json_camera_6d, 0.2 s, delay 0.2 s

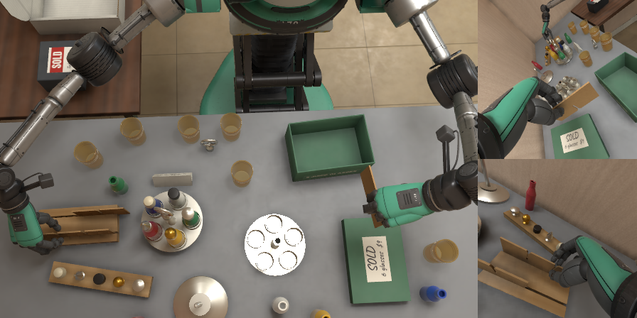R -442 182 1098, 22 26 94, 7 96 -28, 15, tips 15 32 125, 24 62 126, 6 62 126, -10 41 66, -22 39 60. L 291 96 942, -2 29 96, 99 -12 6, 0, tips 15 -40 124, 24 -54 125, 6 -53 125, -10 -43 56, -22 -41 51. Base. Camera 1182, 1 -28 -96
{"right": {"position": [-0.442, 0.182, 1.098], "rotation": [0.974, -0.129, -0.189, 0.072, 0.957, -0.282], "gripper": 0.015, "thumb": [0.015, 0.032, 0.125], "index": [0.024, 0.062, 0.126], "middle": [0.006, 0.062, 0.126], "ring": [-0.010, 0.041, 0.066], "little": [-0.022, 0.039, 0.060]}, "left": {"position": [0.291, 0.096, 0.942], "rotation": [-0.131, -0.950, 0.283, 0.991, -0.118, 0.060], "gripper": 0.000, "thumb": [0.015, -0.040, 0.124], "index": [0.024, -0.054, 0.125], "middle": [0.006, -0.053, 0.125], "ring": [-0.010, -0.043, 0.056], "little": [-0.022, -0.041, 0.051]}, "base": [0.000, 0.000, 0.000]}

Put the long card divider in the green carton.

{"right": {"position": [-0.442, 0.182, 1.098], "rotation": [0.974, -0.129, -0.188, 0.072, 0.956, -0.283], "gripper": 0.001, "thumb": [0.015, 0.040, 0.125], "index": [0.024, 0.054, 0.126], "middle": [0.007, 0.054, 0.126], "ring": [-0.010, 0.041, 0.066], "little": [-0.021, 0.039, 0.059]}, "left": {"position": [0.291, 0.096, 0.942], "rotation": [-0.131, -0.950, 0.283, 0.991, -0.118, 0.060], "gripper": 0.000, "thumb": [0.016, -0.054, 0.119], "index": [0.022, -0.048, 0.122], "middle": [0.005, -0.047, 0.122], "ring": [-0.010, -0.042, 0.056], "little": [-0.021, -0.041, 0.052]}, "base": [0.000, 0.000, 0.000]}
